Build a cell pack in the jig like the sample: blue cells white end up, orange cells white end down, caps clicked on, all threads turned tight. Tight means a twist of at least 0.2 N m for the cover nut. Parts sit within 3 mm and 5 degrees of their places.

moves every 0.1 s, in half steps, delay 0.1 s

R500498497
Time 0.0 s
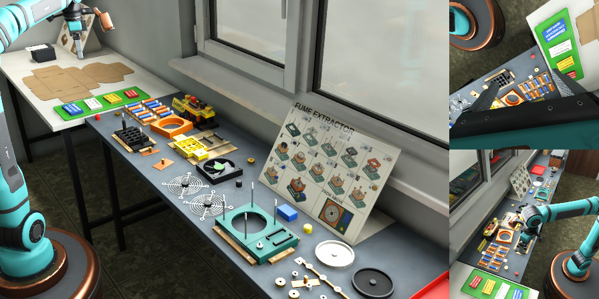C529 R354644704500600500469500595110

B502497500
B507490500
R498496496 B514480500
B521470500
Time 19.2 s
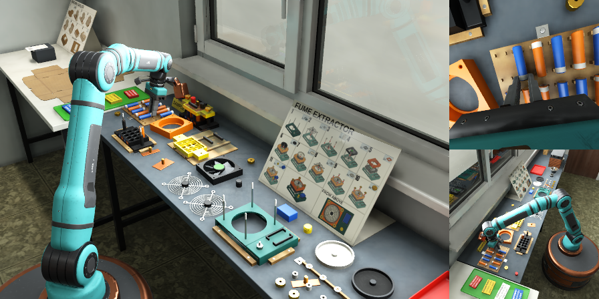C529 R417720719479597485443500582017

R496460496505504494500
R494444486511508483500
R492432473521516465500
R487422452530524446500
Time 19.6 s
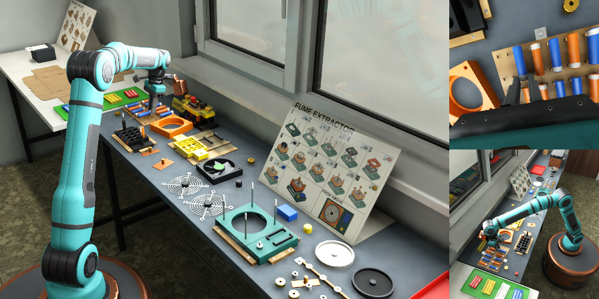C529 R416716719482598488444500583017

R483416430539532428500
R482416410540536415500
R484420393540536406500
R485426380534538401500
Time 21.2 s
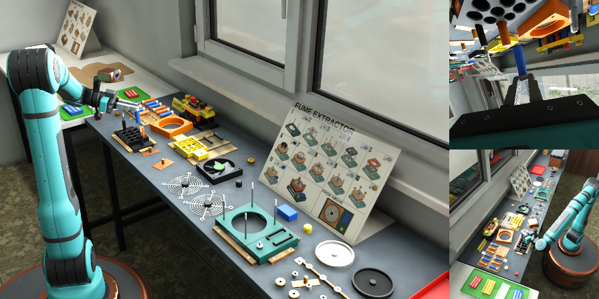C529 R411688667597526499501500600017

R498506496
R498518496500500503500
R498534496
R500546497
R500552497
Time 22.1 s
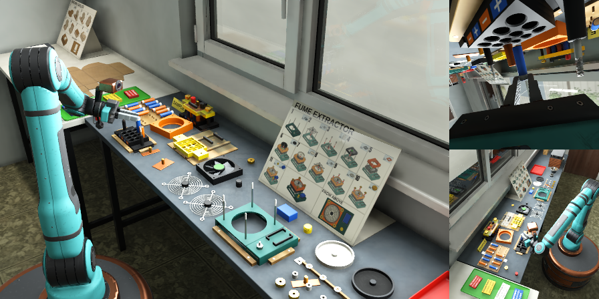C529 R411699667596527499501500600017

R498528496
R497524497
R497520497
R499512499
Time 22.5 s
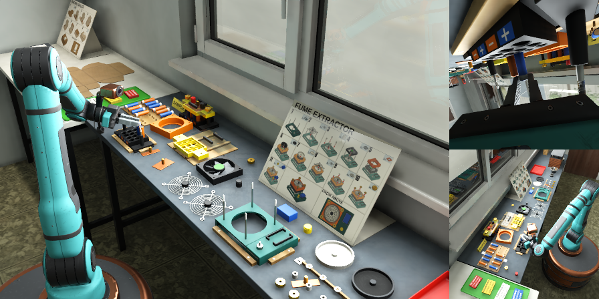C529 R411704667596527499501500600017

hold
hold
hold
R500498497500500500510
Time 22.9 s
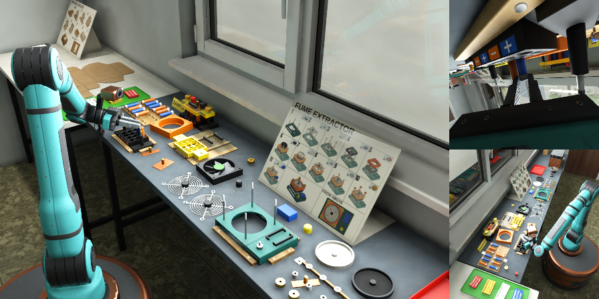C529 R411706667596527499501500600017

R500498497500500500506
hold
hold
R499496499
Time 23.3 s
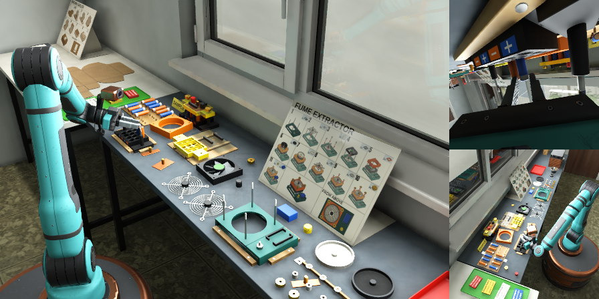C529 R411706667596527499501500600023

R494488500500498503500
R493480505500496508500
R494468522501492523500
R498460544500486541500
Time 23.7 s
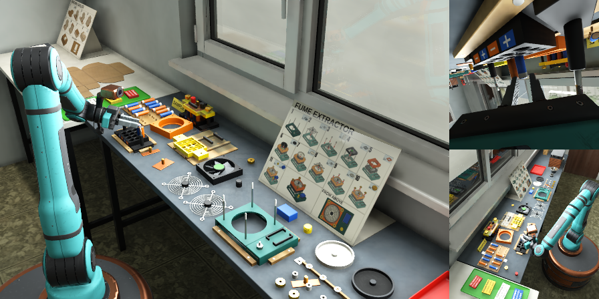C529 R411704668595531501499500600023

R502462575496478564500
R506472603492470582500
R508490624488464593500
R507508637486462598500
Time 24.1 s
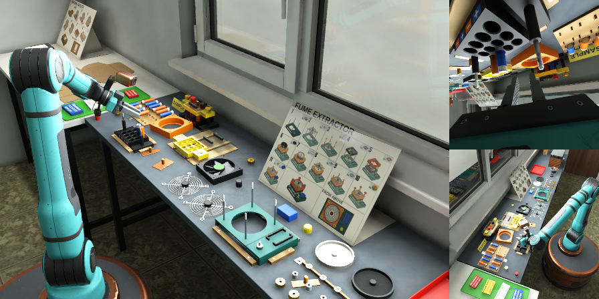C529 R411700679579561508488502599023

R506522641483462598500
R503530641479462597500
R502536634473462595500
R500538627469462591500
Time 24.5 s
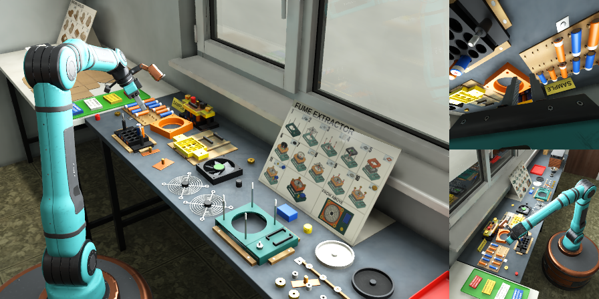C529 R412704702533594509467502594023

R499538616467464584500
R497534603466468575500
R498530582472474561500
R498522555478482542500
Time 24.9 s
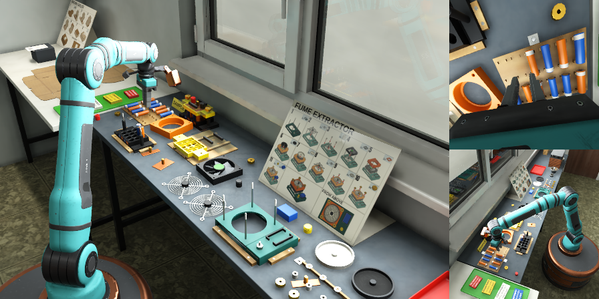C529 R412710721489599492449501586023

R497514530487490526500
R499506513493496513500
hold
hold
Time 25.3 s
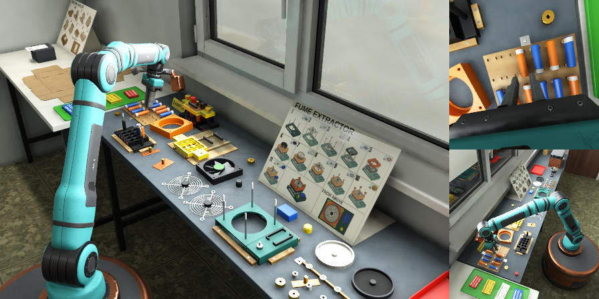C529 R412713726475595483443500582023

R499498499
hold
R497498497
R497510497503500494500
R496524496505500491500
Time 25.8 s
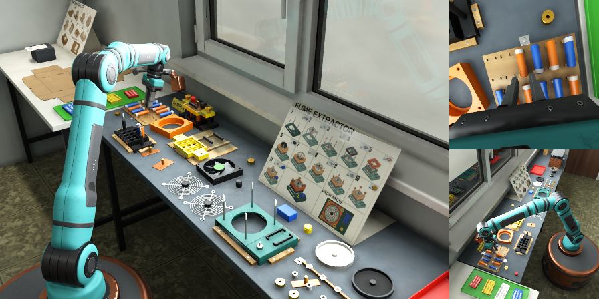C529 R412713726474595483443500582023

R496532496505500491500
R497534497
R500528497
R501520499
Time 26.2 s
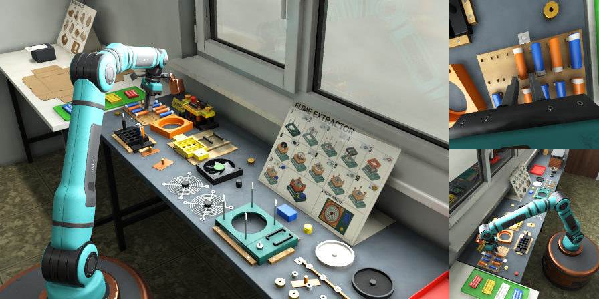C529 R411718726478596485443500582023

hold
R499502499
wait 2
R499502499500500500477
hold
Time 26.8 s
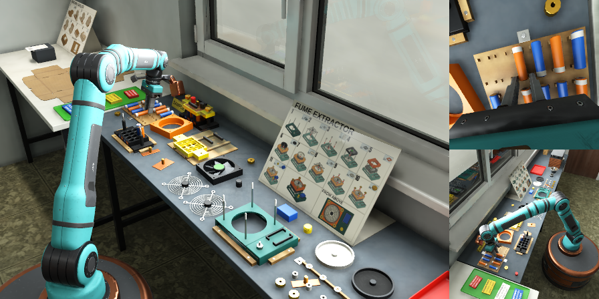C529 R411720726478596485443500582023

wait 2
R499498499501500499500
R499488499
R498476496503500497500
R498458496505502494500
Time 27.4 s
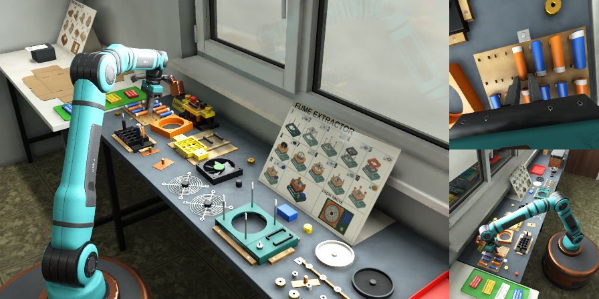C529 R411720726479597485443500582017

R497444486511508483500
R496432472521516465500
R493422448532524445500
R491416424539530428500
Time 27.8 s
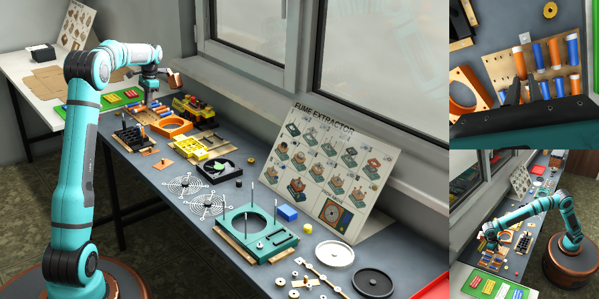C529 R411712724490599493448501585017

R491416403540536415500
R491424386540538406500
R490430372535538402500
R488436359529538397500
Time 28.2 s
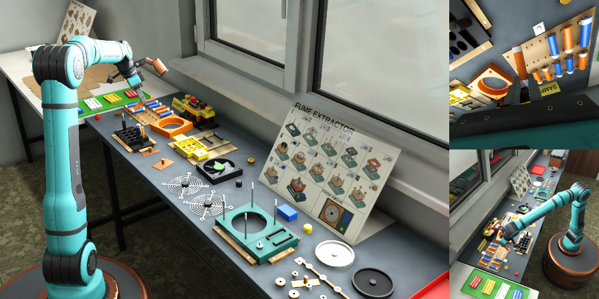C529 R410698706543589513469501595017

R488442350525540393500
R488450353518538394500
R488456362513536400500
R488466389506530422500
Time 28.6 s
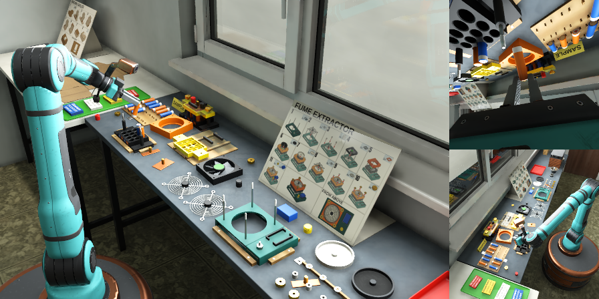C529 R409691685583555509488501599017

R489476420503522443500
R492486452
R496492475501506484500
hold
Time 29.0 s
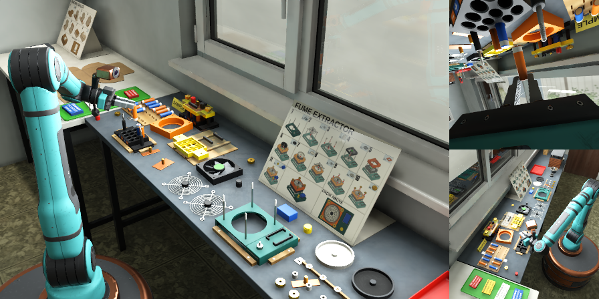C529 R408688673596528500500500600017

R498496496500502497500
hold
R499498499
hold
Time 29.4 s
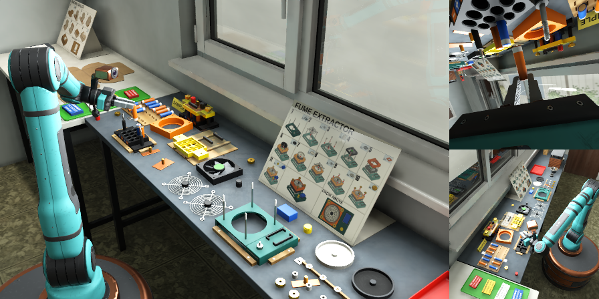C529 R408687672596526499501500600017

hold
R498510496502500507500
R498522496501500514500
R498536496
R500546497500500508500
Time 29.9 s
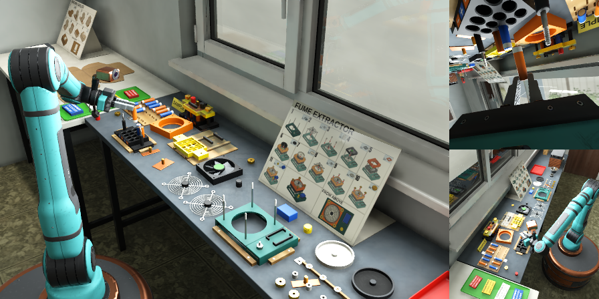C529 R408690672595530499501500600017

R499552499
R499550499
R499542499
R500534497
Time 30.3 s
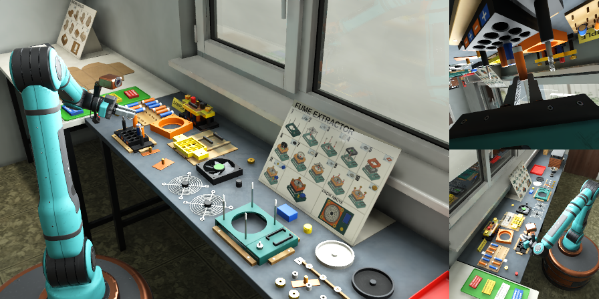C529 R408698672595533499501500600017

R500530497
R500526497
R497532497
R499530499
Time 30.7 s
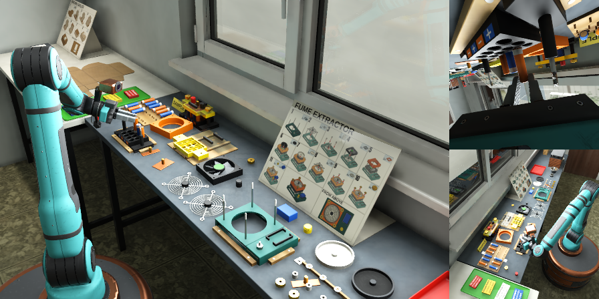C529 R408702672595531499501500600018

hold
R499518499
hold
R497512497
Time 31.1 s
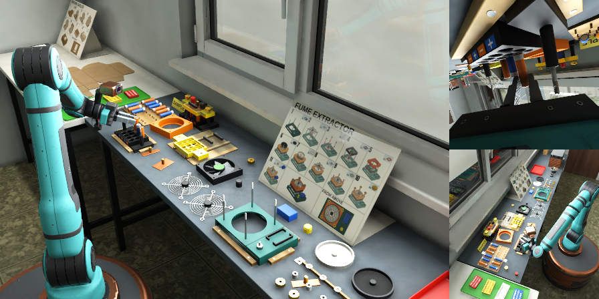C529 R408704672595531499501500600017

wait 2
R497502497
R497494497
R497488497
R497484497
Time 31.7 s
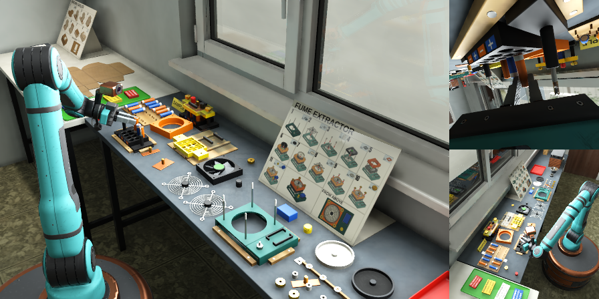C529 R408704672595531499501500600017

R497484497
hold
hold
hold
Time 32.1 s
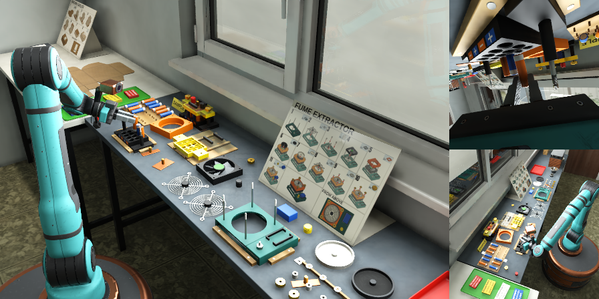C529 R408703672594533499501500600017

R494494495500498497500
R490490491500494494500
R481486480500488489500
R477484468502480483500
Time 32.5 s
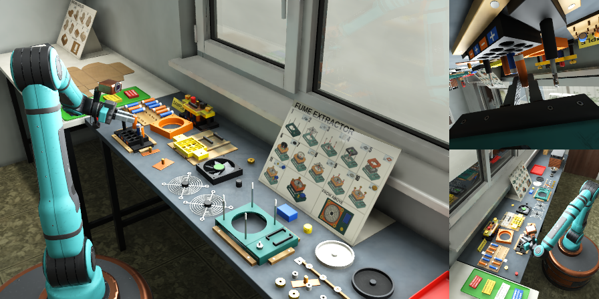C529 R407702671595530502498500600017

R484484453502472474500
R496486445504466469500
R513494444504466469500
R525502452504470471500
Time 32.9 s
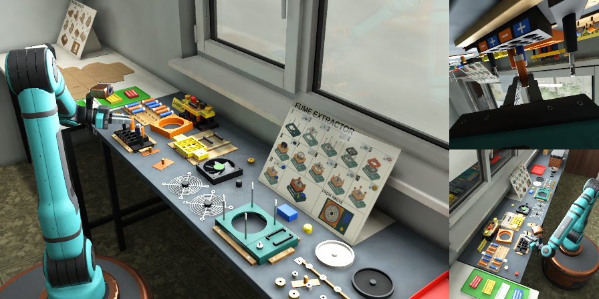C529 R405700664597517516484500599017

R527506465505480480500
R520508478504488487500
R511504488501494493500
R505502494
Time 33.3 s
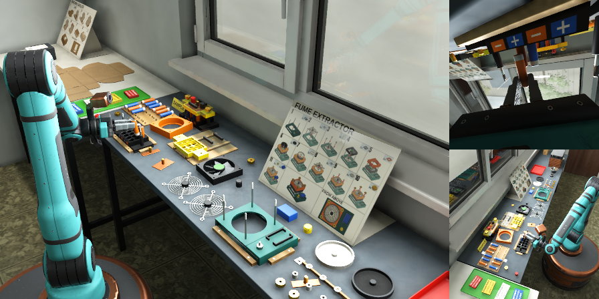C529 R409701659596506528472500596017

hold
hold
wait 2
R499500499501500499500
R499504499
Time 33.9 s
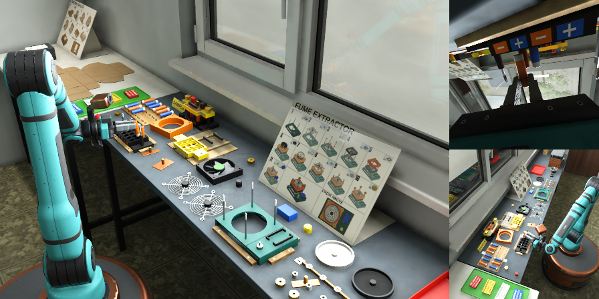C529 R410702659596505528472500596017

R499510499
R500510497
R500512497
R500510497
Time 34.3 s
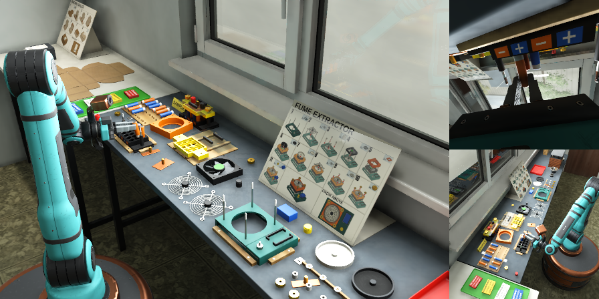C529 R410703659596505528472500596017

R499512499
R499498499
hold
hold
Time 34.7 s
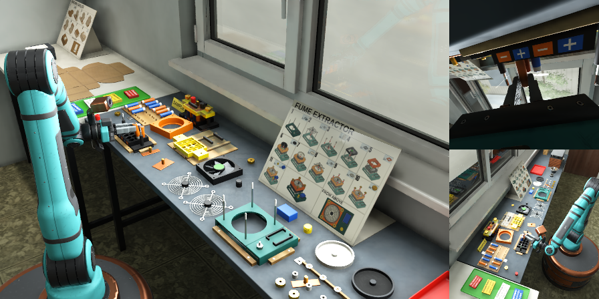C529 R410704659596503528472500596017

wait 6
R499500499
hold
hold
R499502499501498501500
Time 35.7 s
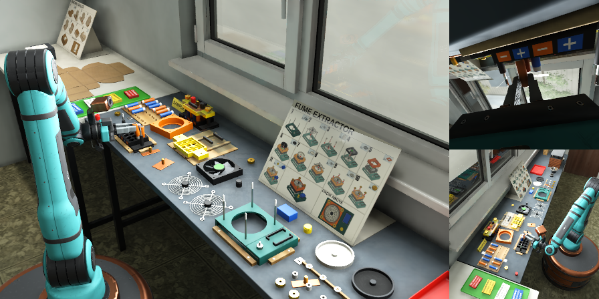C529 R410704659596504528472500596017

hold
hold
R500500497
hold
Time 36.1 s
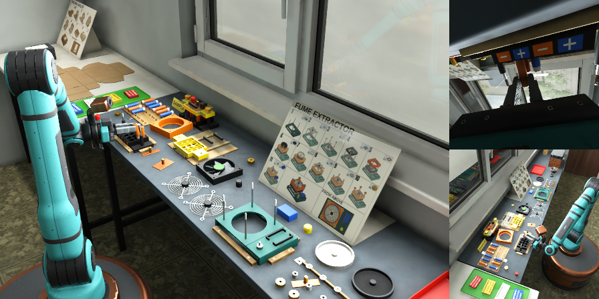C529 R410704659596504529471500596017

R497502500
hold
R499502501
R501500501
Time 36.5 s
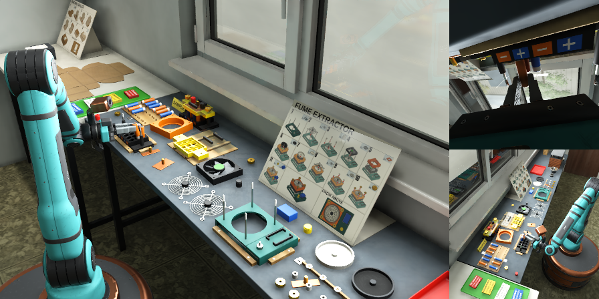C529 R409704659596504529471500596017

R503500500
R504502498
hold
R503502494
